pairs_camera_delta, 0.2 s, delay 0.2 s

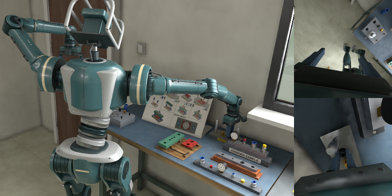R 477 211 1638, -5 94 35, -75 20 -63, 19. L -441 -181 1649, -5 93 36, 98 11 -16, 110. Base. Camera 1597, 5 -93 -36

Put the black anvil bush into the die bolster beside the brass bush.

R: position x=+0 y=+1 z=+0 rotation rx=+0.0 ry=+0.5 rz=+0.2 grip=+45 | L: position x=+0 y=+0 z=+0 | base forward=+0 left=+0 turn_left=+0.0
